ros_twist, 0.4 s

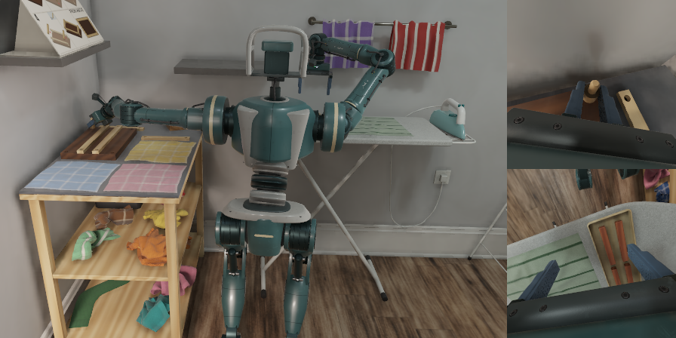R 387 -153 251, 0 0 -100, 0 100 0, 110. L 383 855 47, 33 76 -56, 92 -38 2, 23. Base. Camera -1487 -74 660, 92 8 -39, 10 -99 3

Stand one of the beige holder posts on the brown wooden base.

right_twist: {linear: {x: 0.000, y: 0.000, z: 0.000}, angular: {x: 0.00, y: 0.00, z: 0.00}}
right_gripper: {position: 0.110}
left_twist: {linear: {x: 0.001, y: -0.001, z: -0.006}, angular: {x: 0.00, y: 0.00, z: 0.00}}
left_gripper: {position: 0.011}
cmd_vel: {linear: {x: 0.000, y: 0.000}, angular: {z: 0.000}}
